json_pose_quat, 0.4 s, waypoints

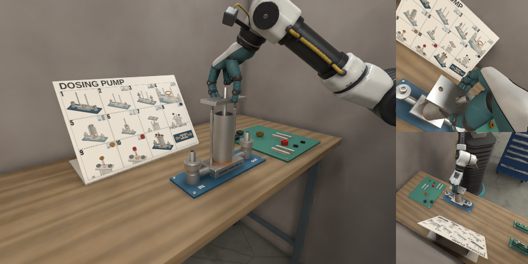R 536 -369 1046, -1 0 -100, 73 -68 0, 52, tips 14 13 124, 24 80 125, 6 80 125, -10 43 56, -22 42 51. Base. Camera 542 182 1133, 11 -94 -33, -99 -12 -1
{"arm": {"position": [0.536, -0.369, 1.046], "rotation": [0.001, -0.916, -0.401, 0.003], "gripper": 0.052, "thumb": [0.014, 0.013, 0.124], "index": [0.024, 0.080, 0.125], "middle": [0.006, 0.080, 0.125], "ring": [-0.010, 0.043, 0.056], "little": [-0.022, 0.042, 0.051]}, "base": [0.000, 0.000, 0.000]}

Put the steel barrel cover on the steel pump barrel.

{"arm": {"position": [0.535, -0.368, 1.021], "rotation": [0.000, -0.916, -0.401, 0.002], "gripper": 0.037, "thumb": [0.016, 0.044, 0.117], "index": [0.022, 0.064, 0.123], "middle": [0.006, 0.065, 0.121]}}
